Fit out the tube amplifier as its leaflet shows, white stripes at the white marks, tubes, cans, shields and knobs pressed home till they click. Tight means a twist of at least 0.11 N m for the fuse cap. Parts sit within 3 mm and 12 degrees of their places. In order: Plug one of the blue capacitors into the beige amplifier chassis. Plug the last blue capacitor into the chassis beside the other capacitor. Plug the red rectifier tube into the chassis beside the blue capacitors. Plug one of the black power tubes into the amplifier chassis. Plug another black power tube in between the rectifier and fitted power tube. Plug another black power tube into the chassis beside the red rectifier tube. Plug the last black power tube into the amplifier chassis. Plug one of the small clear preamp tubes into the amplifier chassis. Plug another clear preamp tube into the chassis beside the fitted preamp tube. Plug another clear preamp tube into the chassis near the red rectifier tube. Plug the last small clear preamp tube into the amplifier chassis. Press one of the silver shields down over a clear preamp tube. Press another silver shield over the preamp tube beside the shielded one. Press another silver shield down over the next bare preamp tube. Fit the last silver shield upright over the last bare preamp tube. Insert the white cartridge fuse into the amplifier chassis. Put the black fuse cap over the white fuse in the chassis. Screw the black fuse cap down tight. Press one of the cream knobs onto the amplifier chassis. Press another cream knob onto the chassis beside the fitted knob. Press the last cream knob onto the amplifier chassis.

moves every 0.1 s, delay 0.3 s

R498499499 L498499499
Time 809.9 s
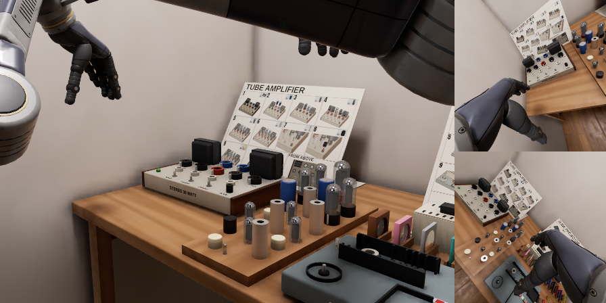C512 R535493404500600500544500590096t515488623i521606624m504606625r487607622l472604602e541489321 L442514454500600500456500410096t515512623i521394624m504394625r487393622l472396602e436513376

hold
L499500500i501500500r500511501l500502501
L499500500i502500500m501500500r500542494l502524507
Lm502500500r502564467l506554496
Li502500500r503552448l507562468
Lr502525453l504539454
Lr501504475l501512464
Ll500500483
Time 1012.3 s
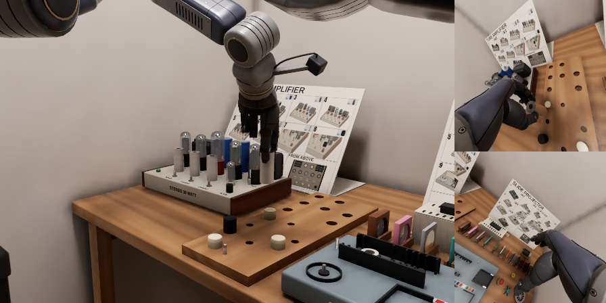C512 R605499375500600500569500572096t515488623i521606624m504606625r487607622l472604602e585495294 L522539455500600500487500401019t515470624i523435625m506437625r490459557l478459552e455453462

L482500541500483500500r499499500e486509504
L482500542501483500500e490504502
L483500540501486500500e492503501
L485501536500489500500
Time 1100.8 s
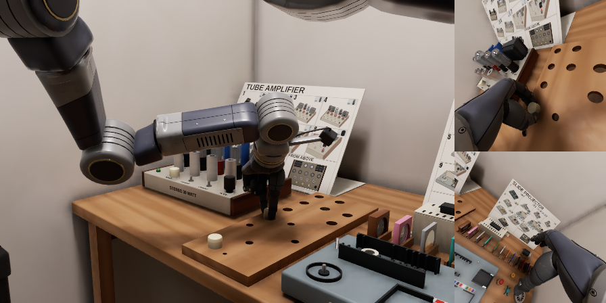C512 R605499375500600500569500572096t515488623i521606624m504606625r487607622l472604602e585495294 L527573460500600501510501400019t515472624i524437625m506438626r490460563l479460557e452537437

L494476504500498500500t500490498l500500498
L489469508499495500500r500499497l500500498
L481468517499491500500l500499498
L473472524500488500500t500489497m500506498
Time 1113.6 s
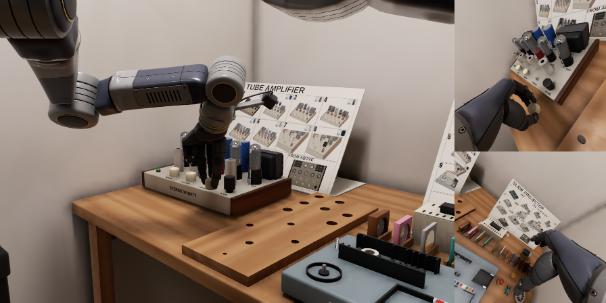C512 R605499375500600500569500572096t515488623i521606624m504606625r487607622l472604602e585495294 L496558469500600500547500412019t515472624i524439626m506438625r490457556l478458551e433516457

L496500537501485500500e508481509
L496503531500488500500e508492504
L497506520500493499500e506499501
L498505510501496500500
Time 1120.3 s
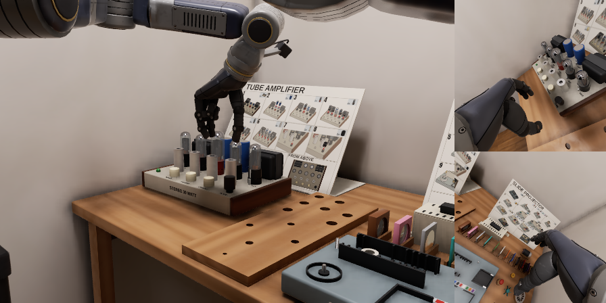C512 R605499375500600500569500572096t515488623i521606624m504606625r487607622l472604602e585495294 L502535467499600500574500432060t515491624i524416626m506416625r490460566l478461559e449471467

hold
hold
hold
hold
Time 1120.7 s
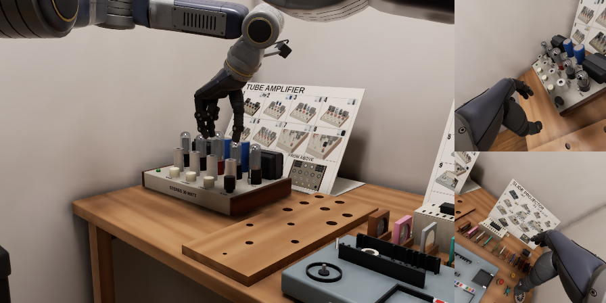C512 R605499375500600500569500572096t515488623i521606624m504606625r487607622l472604602e585495294 L502535467500600500574500432060t515491624i524416626m506416625r490460566l478461559e449471467

hold
hold
hold
hold
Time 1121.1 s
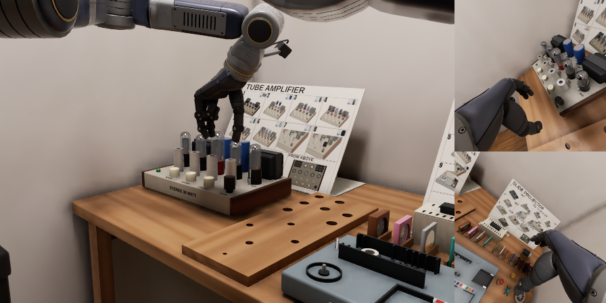C512 R605499375500600500569500572096t515488623i521606624m504606625r487607622l472604602e585495294 L502535467500600500574500432060t515491624i524416626m506416625r490460566l478461559e449471467

done
